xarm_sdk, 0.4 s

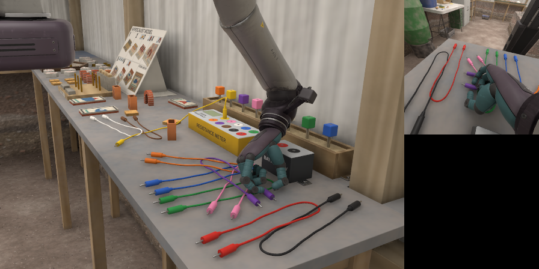R 464 -263 4, 0 -50 -86, -100 1 0, 9, tips 17 30 106, 18 65 108, 6 43 74, -10 40 66, -21 39 60. Base. Camera 28 -824 352, 43 85 -31, 89 -45 1
arm.set_servo_cartesian([463.6, -263.4, 3.9, -180.0, -30.3, -90.4])
arm.set_gripper_position(84)
arm.move_thumb(17.3, 29.5, 106.5)
arm.move_index(17.8, 64.9, 107.6)
arm.move_middle(6.3, 43.1, 73.8)
arm.move_ring(-9.9, 40.2, 66.2)
arm.move_little(-21.4, 39.2, 59.8)
base.move(0.0, 0.0, 0.0)

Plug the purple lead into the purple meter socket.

arm.set_servo_cartesian([465.5, -266.5, -5.8, -179.9, -30.2, -89.9])
arm.set_gripper_position(89)
arm.move_thumb(17.0, 29.9, 107.0)
arm.move_index(18.1, 65.1, 107.8)
arm.move_middle(6.2, 43.7, 73.7)
arm.move_ring(-10.0, 40.3, 65.4)
arm.move_little(-21.3, 39.5, 59.5)
base.move(-0.1, 0.0, 0.0)
